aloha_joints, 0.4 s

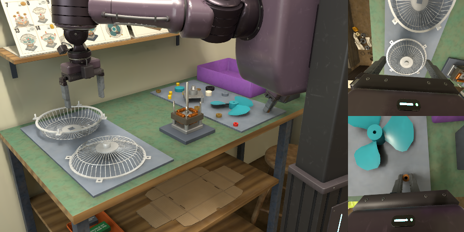R joints 81 73 -123 116 -25 -27 -78, 426 -274 25, 41 11 -90, 26 -97 -1, 18. L joints 114 76 -118 93 -84 5 125, 443 462 196, 0 0 -100, 33 -95 0, 110. Torso joints 778. Base. Camera -600 661 589, 82 -40 -41, -44 -90 -1
[1.985, 1.321, -2.064, 1.621, -1.470, 0.095, 2.184, 1.00, 1.406, 1.268, -2.151, 2.028, -0.441, -0.476, -1.362, 0.16, 0.778, 0.000, 0.000, 0.000]

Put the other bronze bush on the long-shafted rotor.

[1.985, 1.321, -2.064, 1.621, -1.470, 0.095, 2.183, 1.00, 1.441, 1.284, -2.120, 2.071, -0.518, -0.483, -1.320, 0.00, 0.778, 0.000, 0.000, 0.000]
